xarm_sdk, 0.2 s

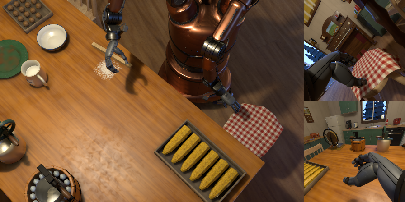R 388 -422 1050, 61 55 -58, 67 -74 -1, 44, tips 12 11 104, 18 68 106, 4 68 106, -11 69 102. L 419 141 564, 29 31 -91, -62 -67 -42, 58, tips 12 -4 104, 18 -74 105, 3 -74 105, -11 -75 102. Camera 1134 -296 2418, -39 0 -92, 3 100 -1
right.set_servo_cartesian([388.0, -422.5, 1050.0, -179.3, -54.8, 41.3])
right.set_gripper_position(466)
right.move_thumb(12.3, 11.0, 104.4)
right.move_index(17.8, 67.8, 105.5)
right.move_middle(3.6, 67.7, 105.6)
right.move_ring(-10.5, 68.8, 102.0)
left.set_servo_cartesian([419.4, 140.8, 563.6, -155.2, -0.1, -42.9])
left.set_gripper_position(607)
left.move_thumb(12.3, -4.2, 104.0)
left.move_index(17.7, -74.4, 105.1)
left.move_middle(3.4, -74.2, 104.8)
left.move_ring(-10.5, -74.7, 102.3)

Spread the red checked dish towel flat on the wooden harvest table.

right.set_servo_cartesian([387.8, -422.2, 1029.2, -179.3, -54.8, 41.3])
right.move_thumb(12.4, 10.6, 104.4)
right.move_index(17.7, 68.0, 105.5)
right.move_middle(3.6, 67.8, 105.6)
right.move_ring(-10.5, 68.5, 102.0)
left.set_servo_cartesian([419.7, 140.5, 543.2, -155.2, -0.2, -42.9])
left.set_gripper_position(609)
left.move_thumb(12.4, -4.1, 104.0)
left.move_index(17.6, -74.8, 104.9)
left.move_middle(3.4, -74.3, 104.9)
left.move_ring(-10.5, -74.9, 102.3)
